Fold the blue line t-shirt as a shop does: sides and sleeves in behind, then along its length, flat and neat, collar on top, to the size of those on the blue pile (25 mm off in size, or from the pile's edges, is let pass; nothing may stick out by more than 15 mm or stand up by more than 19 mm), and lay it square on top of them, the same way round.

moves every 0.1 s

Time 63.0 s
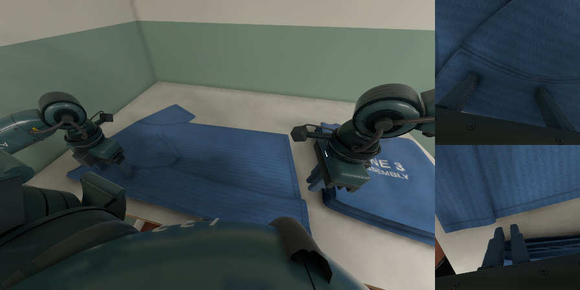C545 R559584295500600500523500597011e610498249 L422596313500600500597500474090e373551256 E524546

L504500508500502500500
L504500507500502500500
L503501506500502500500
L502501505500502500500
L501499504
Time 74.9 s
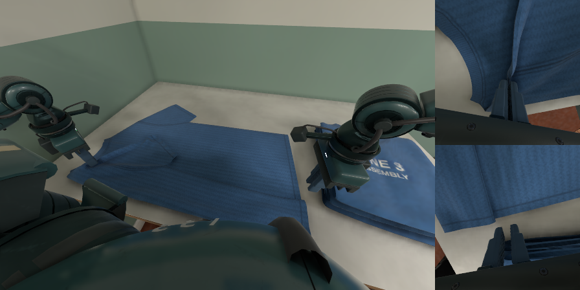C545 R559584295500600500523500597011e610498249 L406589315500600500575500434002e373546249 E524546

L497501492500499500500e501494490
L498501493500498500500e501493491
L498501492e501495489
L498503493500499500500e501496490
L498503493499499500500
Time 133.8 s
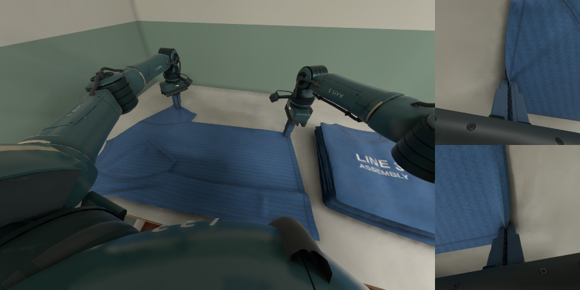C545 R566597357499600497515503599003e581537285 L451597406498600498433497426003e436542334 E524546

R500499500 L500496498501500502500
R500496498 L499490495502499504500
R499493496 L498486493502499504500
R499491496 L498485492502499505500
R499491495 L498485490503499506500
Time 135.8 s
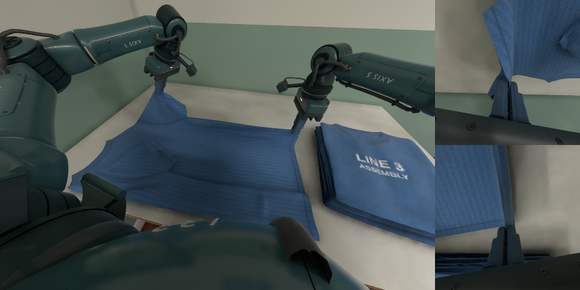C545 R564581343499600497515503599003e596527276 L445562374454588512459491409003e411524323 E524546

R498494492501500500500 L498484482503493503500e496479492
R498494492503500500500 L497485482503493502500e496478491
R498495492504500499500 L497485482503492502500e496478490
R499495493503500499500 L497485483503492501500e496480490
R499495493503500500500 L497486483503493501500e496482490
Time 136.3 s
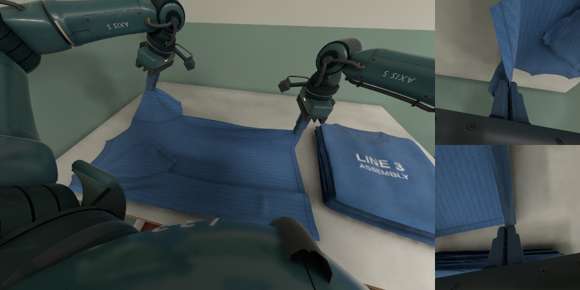C545 R563578338500600502515498599003e601524272 L444553364450586511472496404003e409512318 E524546

R499496492503500500500 L497489482503493501500e496483489
R498497491503500499500 L497491482504492501500e497484490
R498498492504500499500 L497495482504492501500e496487490
R499500492506500499500 L497501482505493500500e492492490
R499503492507500499500 L497507481506494499500e488500491
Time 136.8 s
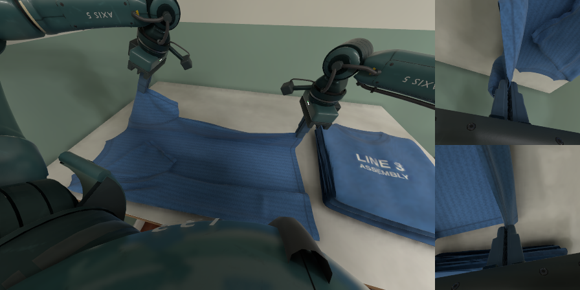C545 R562577334502599511515489598003e606523268 L442551354447584511485504401003e406505312 E524546

R498504492507500499500 L497513481507494498500e485507492
R498506492507500499500 L496518481507494497500e485511493
R499507492507500499500 L496519482507495497500
R499507492507500499500 L497519482507495497500
R499506492507500499500e508498490 L497518483507495497500
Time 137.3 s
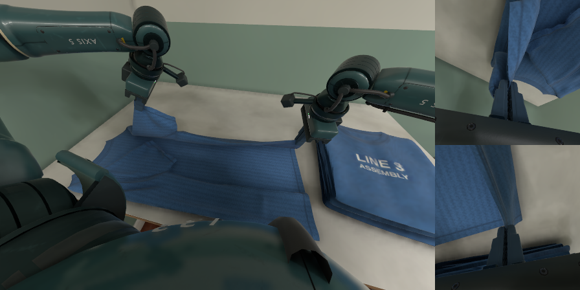C545 R562581329503597524515476596003e611524262 L441561344450585518496518402003e398511309 E524546

R499505493507500499500 L497516484506495497500
R499505493506500498500 L497514486505495497500
R499506494506500499500 L498514486505495496500
R499506494506500499500 L498514487505496496500
R499506494505500499500 L497512488505496497500
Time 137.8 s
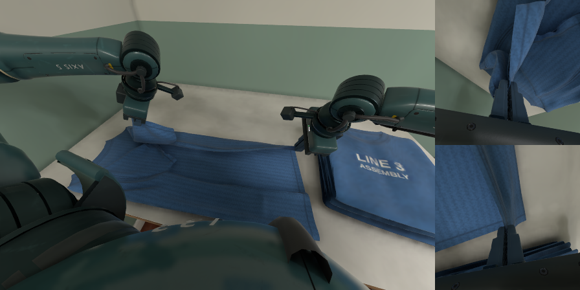C545 R561583326506593535514464592003e615523258 L439568336454586522505528404003e392517305 E524546

R499503497503500499500 L498507493
R499501499501500500500 L499503498501499499500
hold
hold
L501499500
R501500501 L501499501
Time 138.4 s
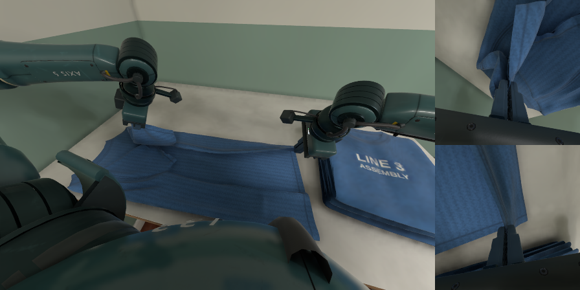C545 R561584325506593537514462592003e616524257 L439569335455586523508530405003e391519304 E524546

R502500501 L502500503 B498500501
R503500502500501500500 L503500505500501500500 B496500503
R505500503 L505500506 B495499504
R506500504501501500500 L507500508500501500500 B494499505
R508500505 L508500511 B492499506
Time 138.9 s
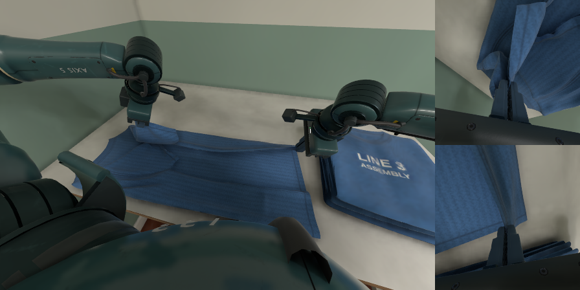C545 R563584327506593537515462591003e616524257 L441570338455586524506530405003e393517306 E524546

R509500506500502500500 L509500512500502500500 B490500508
R510500507 L511500513 B488499509
R511500507500502500500 L512500515500502500500 B487499510
R512499507500502500500 L513499516500502500500 B487499510
R513499509500502500500 L514499517500502500500 B486499511
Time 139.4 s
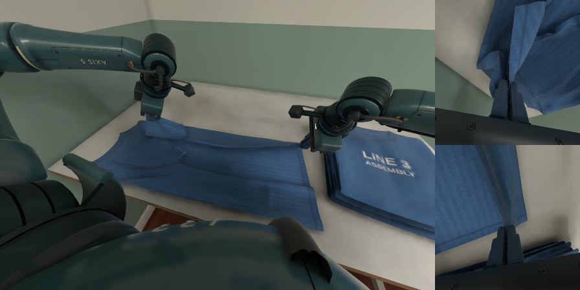C545 R568584330507593537518462591003e617525256 L447569346456586525503529404003e400513311 E524546

R513500510500502500500 L515500518500503500500 B485499512
R514500509501503500500 L516500518501503500500 B484498512
R514500508 L516500519501502500500 B484498512
R515500508500502499500 L517500519500503500500 B484498512
R515500509500503500500 L517500519500503499500e518493509 B484499513
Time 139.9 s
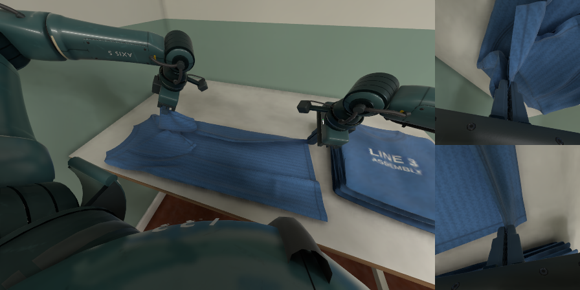C545 R576584335509592537522462590003e617526256 L455569356456586527499529404003e409510317 E524546

R515500509500503500500 L517500519500502499500 B483499513
R515500508500502500500 L517500518500502500500 B484499513
R515500508500502500500 L517500517500503500500 B484499512
R514500508500503500500 L516500517 B485499511
R513500507 L515500515501502500500 B486498511
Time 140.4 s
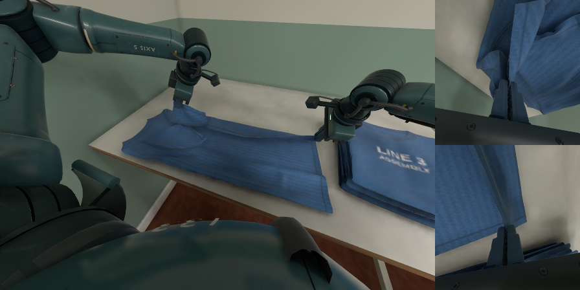C545 R584584340511593536526462589003e617527256 L464570366458586528495529404003e419508322 E524546

R512500506500502500500 L514500514501502500500 B487498510
R512500506 L513500513500502500500 B488499509
R510499505500501500500 L512500512500502499500 B489500508
R509500505500502499500 L511500510500502499500 B490499508
R507500504 L509500509 B492499506
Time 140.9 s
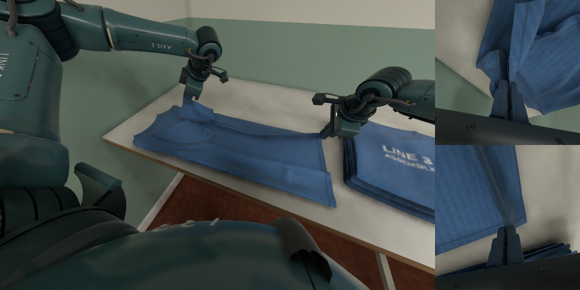C545 R590584343512593536529462588003e617528256 L471570373460586530492529405003e427508325 E524546

R506500503 L507499507500501500500 B494499505
R505500502 L505500505 B495500504
R503500501 L503501503
R501500501501501500500
L501500501
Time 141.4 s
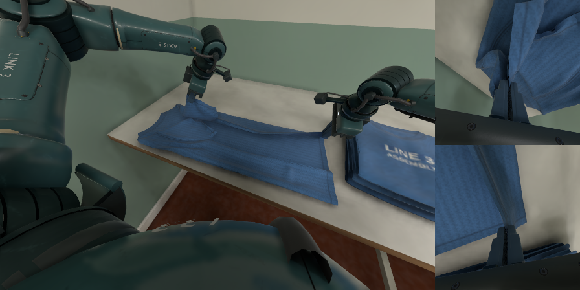C545 R592584344513592536529462588003e617528256 L473570375460586530491529405003e429509326 E524546

hold
hold
hold
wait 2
R500502496502500499500 L499506494502499498500
R499505493505500498500 L497512488504498495500
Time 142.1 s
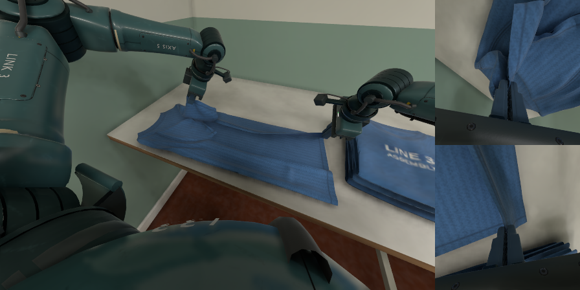C545 R592585343514591538529459587003e618528256 L473572373461587532492531405003e428509326 E524546

R498506491506500498500 L496515485505497494500
R499506492505500498500 L496514486506497495500
R499506492505501498500 L496514486506497495500
R499505492506501498500 L495513486505497494500
R498504493506500498500 L495513485505498494500
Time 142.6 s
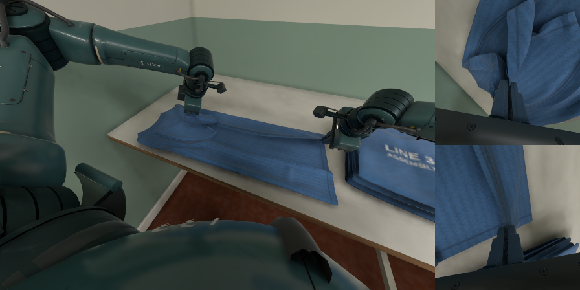C545 R591588339518586548528449581003e621530250 L471579365469587539501541409003e419512324 E524546

R498505493505500498500 L495513485506498494500
R498506493505500498500 L494513485506498493500
R497505493506500498500 L493513486506498493500
R497504494506500498500 L494512486506499493500
R498504494506500498500 L495510487506499494500e482516494
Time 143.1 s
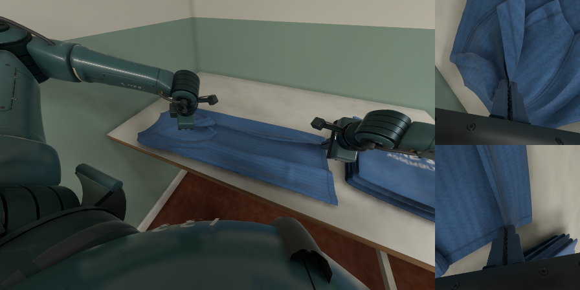C545 R590590335521580556526440576003e624532246 L468586357479585548510551414003e410517320 E524546

R498503495505500498500 L495507489505499495500
R498503495504500499500 L495507490504499495500
R498503495504500499500 L496506490504499495500
R498503495504500499500 L496505491504499496500
R498502496503500498500 L497504492503500496500
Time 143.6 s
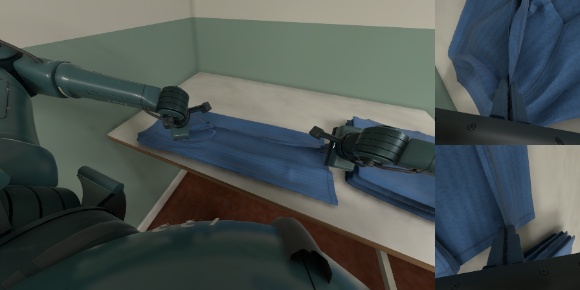C545 R589592333522575562525434571003e625534243 L466588352485583554515556419003e402523317 E524546

R499501497503500498500 L497503493503500496500
R499501498 L498502496
hold
hold
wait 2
E489499
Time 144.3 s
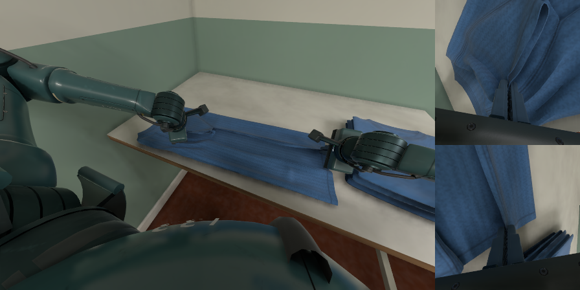C545 R588592332523573564524432569003e626535243 L465589350488582556517558420003e400525315 E524546

E467496
E445493
E437492
E451494
hold
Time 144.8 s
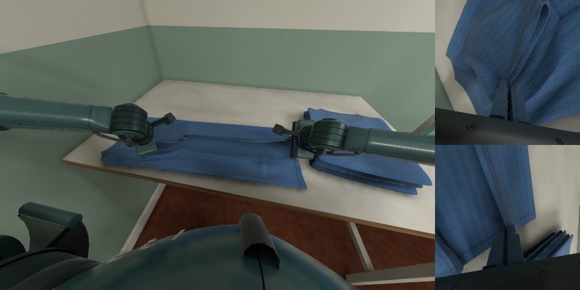C544 R565593348509573568508432573003e620536269 L441590340476582552534558426003e384525292 E512544

hold
hold
hold
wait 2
R500500499501500500500 L500501498501500500500
R500501498502500500500 L500502497502500501500
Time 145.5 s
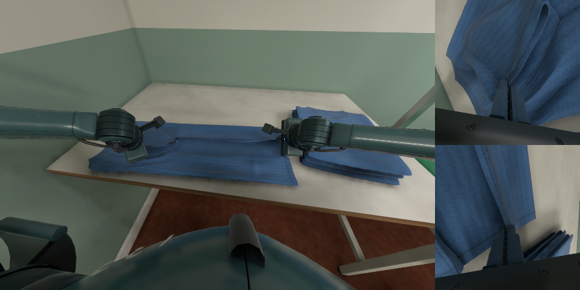C544 R557593352505573569504431573003e617536276 L434590336473581551539558428003e380525284 E508544

R500502497503500500500 L500502498502500501500
R500502497 L500502498502500501500
R500502497502500500500 L500503498502500501500
R500501497502500500500 L500503497502500501500
R500501498502500500500
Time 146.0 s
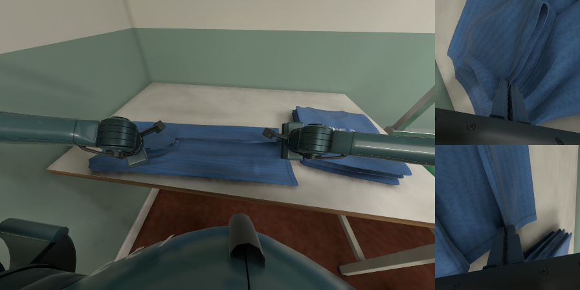C544 R557594350505570571504428570003e618538275 L434591334471579554537561431003e380526285 E508544

hold
hold
hold
R500500500500500500506 L500499500500500500506
R500499501
R500498502500500500514 L500498500500500500511
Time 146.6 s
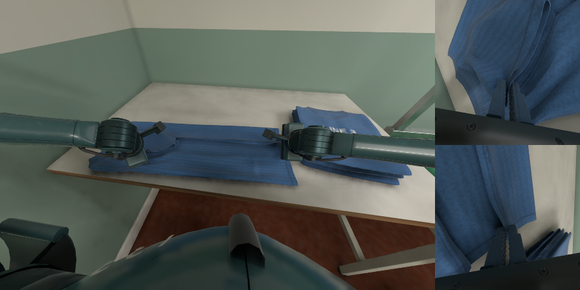C544 R557594350505569572504428569007e618538275 L434591334471579554537562431008e380526285 E508544

R500497502 L500498500
R500497502 L500498500
L500498500
R500499500
R500499498 L500499499498500499500
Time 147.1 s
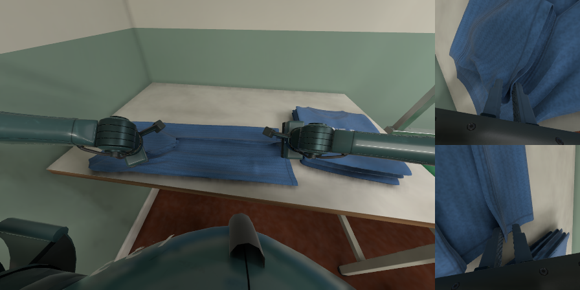C544 R557593351505569572504428569017e618537275 L434590334471579555537562431016e380526284 E508544

R500498495e500496499 L501499497497500498500
R500498492 L502499495496500498500
R500499490 L502500493496500498500
R499500488 L503500492496500498500
R498499487 L503499492496500498500
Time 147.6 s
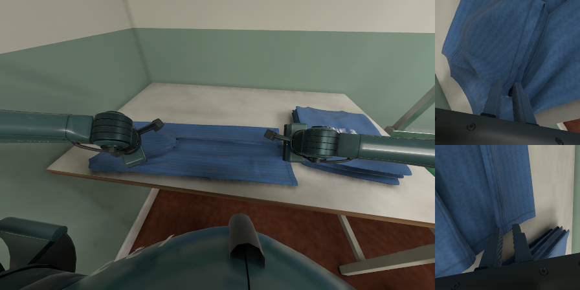C544 R557592347505569572504428569017e619536273 L434590332474583550539556427016e379526283 E508544

R498499488 L503499494496500498500
R499498489499500500503 L503498496495500497503
R499497490494500500500 L503496497494498495500
R498495490488500500500 L503494498492496494500
R497490490486500500500 L504490498491496493500
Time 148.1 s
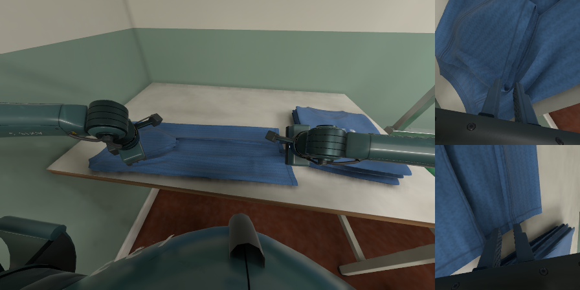C543 R556590340505575566504434575020e620534272 L436588329479590539545544423019e379525282 E508544

R497486490486500500500 L504485498491496492500
R497482491486501500500 L504481498492495492500
R496478491485501500503e493479505 L504478498492495492503
R496476491485500500500 L505476499491496492500
R497476491487500500500 L505476499492496493500
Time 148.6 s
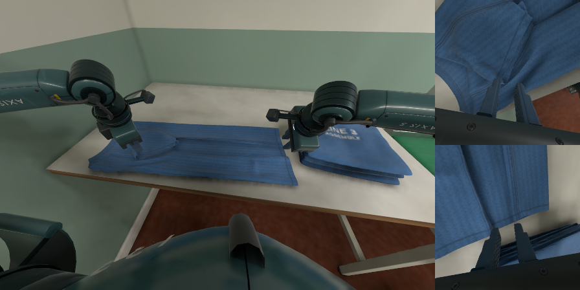C544 R554580335505590544504456590023e617525274 L439577328490597523557524422022e378523280 E508544

R498485495492500500500 L503485499495498496500
R499495498 L501495500
R500500500499500500500
hold
hold
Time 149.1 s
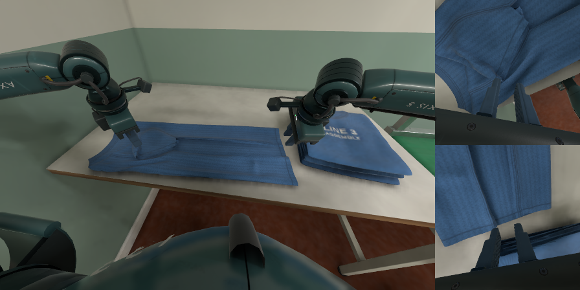C544 R554576334505593537504463593023e616522275 L439574328494598519559519422022e378522280 E508544

L489508512496504499511
L478516523493509498523
L474519526491511498500
L478517522492511499521
L484516516492511498500
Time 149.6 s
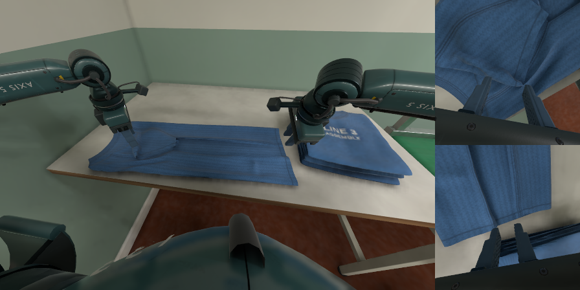C544 R554576334505593537504463593023e616522275 L430581338498600507548507412054e378525281 E508544

L489516511492510498500
L493516506495506499500
L497516503
L498515501
L498515501e500499500
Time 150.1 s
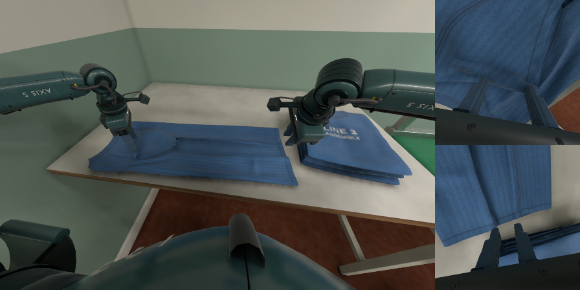C543 R554576334505593537504463593023e616522275 L426588341500600499539499408057e379527283 E508544

L499513501e500499500
L500510501
L499509500
L499506500
L499505500
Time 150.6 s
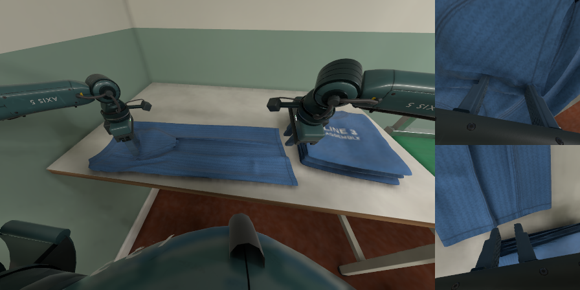C544 R554576334505593537504463593023e616522275 L426595341500600500539500408057e379528284 E508544

hold
L500502500
L500500500
L500495500
L500489500500499500500
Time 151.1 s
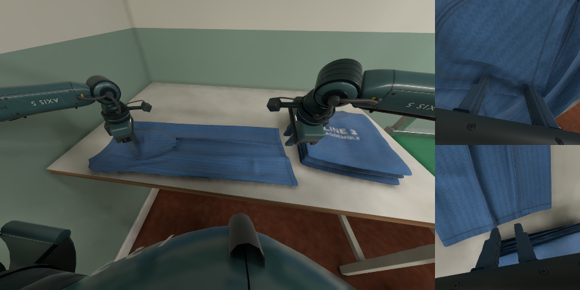C544 R554576334505593537504463593023e616522275 L426595341500600500539500408057e379528284 E508544

L501483499500498500500
L502480498
L502482497500498500500
L503487496500497500488
L507493491500494500500
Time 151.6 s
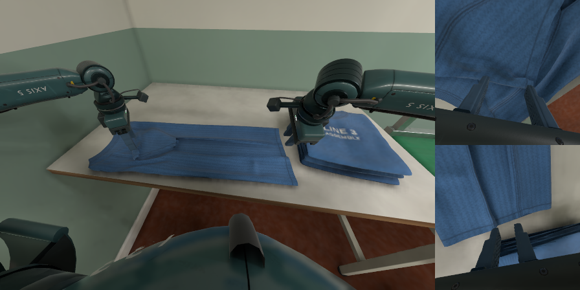C544 R554576334505593537504463593023e616522275 L427586340500600500543500410051e379526282 E508544

L512498483500490500481
L517500475500487500500
L520501471500487500484
L518501474500487500500
L514502481500487500500
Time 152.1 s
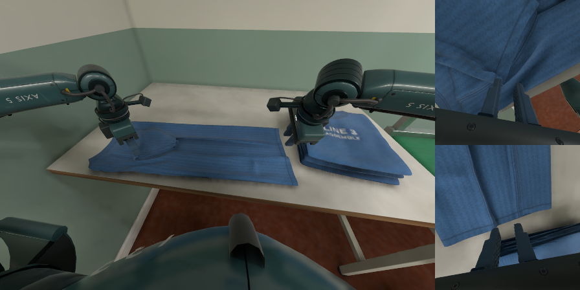C543 R554576334505593537504463593023e616522275 L435586328500600500562500421020e377526280 E508544

L508505489500492500500
L503509495
L500513498
L500516499e501499501
L500515500e501501502
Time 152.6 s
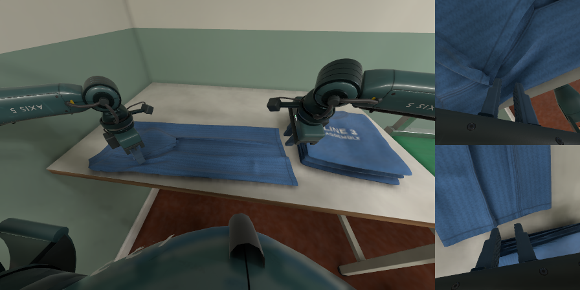C544 R554576334505593537504463593023e616522275 L437591325500600500567500426020e377527280 E508544

R500500500 L500512500e501503502
L500510500
L500507500
L500505500
L500503500
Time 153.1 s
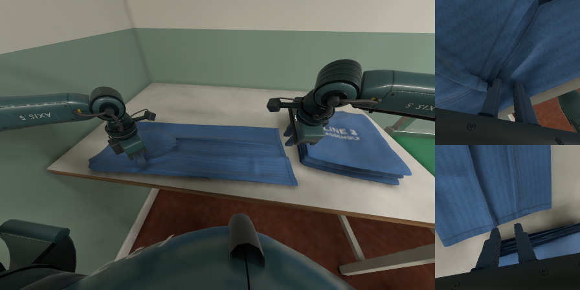C544 R554576334505593537504463593023e616522275 L437596325500600500567500426020e378528281 E508544

hold
hold
L500496501500499500500
L501491502
L502483502500499500500
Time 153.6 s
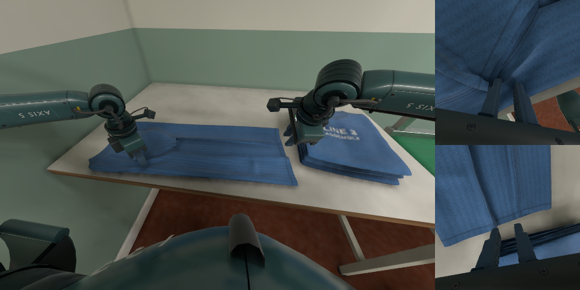C544 R554576334505593537504463593023e616522275 L438595325500600500568500426020e378528281 E508544

L503476502500498500500
L504469504500498500500
L504466505
L503477503
hold
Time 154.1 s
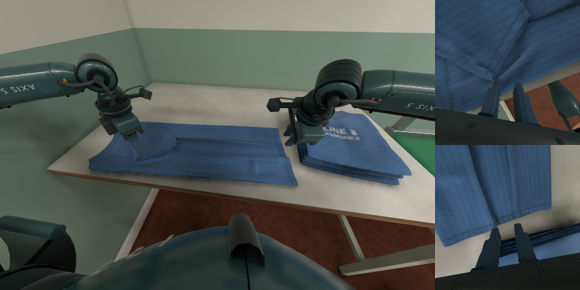C543 R554576334505593537504463593023e616522275 L439580327500600500569500428020e379524282 E508544

hold
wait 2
L500500500
R500497500e500496500 L500497500e501494500
R500491500e500490500 L500491500e501488500
R500484500e500484500 L500484500e500483500
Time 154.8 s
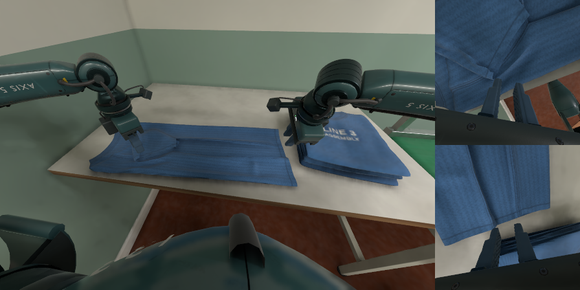C544 R554576334505593537504463593023e616522275 L439580327500600500569500428020e379522282 E508544

R500479500e500480500 L500479500e500479500
R500475500e500477500 L500475500e500477500
R500472500e500475499 L500472500e500476500
R500475500e500476500 L500475500e500477500
R500477500e500478500 L500477500e500477500
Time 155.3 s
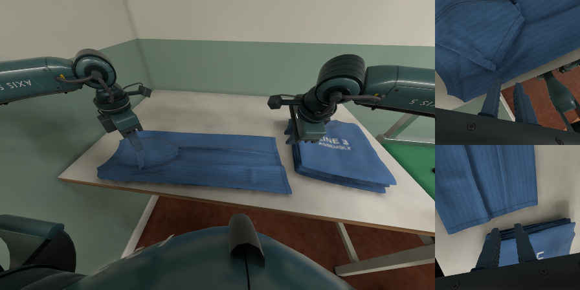C543 R554575334505593537504463593023e616522275 L439578327500600500569500428020e379523282 E508544

R500479500e500478500 L500479500e500478500
R500479500e500478500 L500479500e500478500
R500478500e500478500 L500478500e500478500
R500478500e500478500 L500478500e500478500
R500478500e500478500 L500478500e500478500
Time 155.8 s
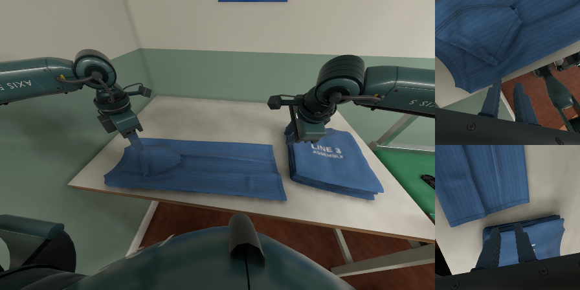C544 R554575334505593537504463593023e616522275 L439579327500600500569500428020e379523282 E508544

R500478500e500478500 L500478500e500478500
R500479500e500479500 L500479500e500478500
R500479500e500479500 L500479500e500479500
R500482500e500480500 L500482500e500480500
R500487500e500483501 L500487500e500482501
